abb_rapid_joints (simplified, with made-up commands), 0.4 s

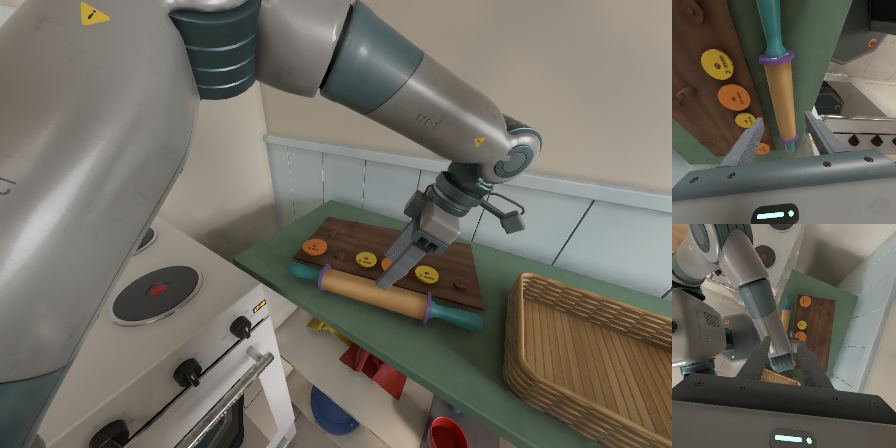R joints 160 27 -112 69 153 -104 159, 448 -144 508, 12 33 -94, 94 -33 1, 50. L joints 136 -12 -114 90 -51 86 -26, 481 -89 110, 14 39 -91, -95 32 -1, 76. Torso joints 523. Base. Head 2 31. Camera 144 1 411, 85 3 -52, 4 -100 0
T_ROB_R: MoveAbsJ [160.1,27.1,-112.1,69.3,153.2,-104.1,159.1], v10, fine, tool0;
T_ROB_R: g_MoveTo 49.7;
T_ROB_L: MoveAbsJ [136.3,-12.3,-114.2,89.9,-50.8,86.4,-25.9], v10, fine, tool0;
T_ROB_L: g_MoveTo 75.8;
Set_torso [522.5];
Set_base [0.0,0.0,0.0];
Set_head [2.1,31.0];

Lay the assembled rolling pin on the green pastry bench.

T_ROB_R: MoveAbsJ [160.1,27.0,-112.1,69.1,153.2,-104.2,159.0], v10, fine, tool0;
T_ROB_L: MoveAbsJ [139.2,-11.8,-112.0,85.4,-48.4,91.8,-29.5], v150, fine, tool0;
Set_base [0.2,-0.1,0.0];
